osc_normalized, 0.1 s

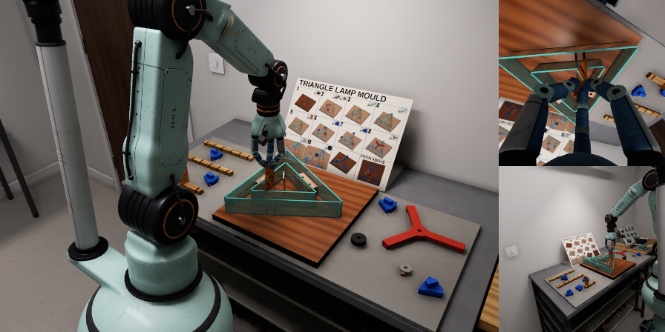R 364 4 193, 0 1 -100, 8 100 1, 2, tips 0 -11 147, 7 5 147, -6 4 147. Base. Camera -403 -551 756, 66 54 -52, 61 -79 -5

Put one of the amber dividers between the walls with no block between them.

[0.002, -0.017, -0.014, 0.000, 0.000, 0.000, 1.00, 0.000, 0.000, 0.000, 0.000, 0.000, 0.000, 0.000, 0.000, 0.000, 0.000, 0.000, 0.000]
